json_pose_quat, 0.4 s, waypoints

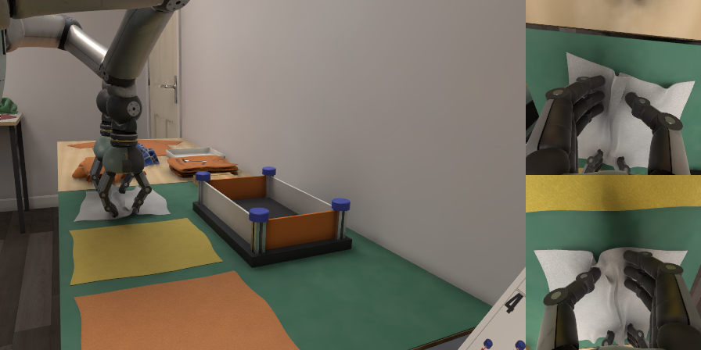R 344 120 19, -5 0 -100, -100 0 5, 31, tips 0 -27 145, 23 22 147, 0 22 146, -23 22 147. L 338 293 19, -4 0 -100, 100 1 -4, 28, tips 0 26 145, 23 -20 146, 0 -20 146, -23 -20 146. Base. Camera 223 -854 330, 43 87 -23, 90 -44 4
{"right": {"position": [0.344, 0.120, 0.019], "rotation": [0.015, 0.707, -0.707, -0.017], "gripper": 0.031, "thumb": [0.000, -0.027, 0.145], "index": [0.023, 0.022, 0.147], "middle": [0.000, 0.022, 0.146], "ring": [-0.023, 0.022, 0.147]}, "left": {"position": [0.338, 0.293, 0.019], "rotation": [0.015, -0.703, -0.711, 0.015], "gripper": 0.028, "thumb": [0.000, 0.026, 0.145], "index": [0.023, -0.020, 0.146], "middle": [0.000, -0.020, 0.146], "ring": [-0.023, -0.020, 0.146]}, "base": [0.000, 0.000, 0.000]}

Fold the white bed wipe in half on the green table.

{"right": {"position": [0.342, 0.120, 0.017], "rotation": [0.019, 0.708, -0.706, -0.021], "gripper": 0.011, "thumb": [0.000, -0.019, 0.143], "index": [0.023, 0.019, 0.146], "middle": [0.000, 0.020, 0.145], "ring": [-0.023, 0.019, 0.146]}, "left": {"position": [0.336, 0.293, 0.017], "rotation": [0.018, -0.703, -0.710, 0.019], "gripper": 0.019, "thumb": [0.000, 0.019, 0.143], "index": [0.023, -0.017, 0.145], "middle": [0.000, -0.018, 0.145], "ring": [-0.023, -0.018, 0.145]}}
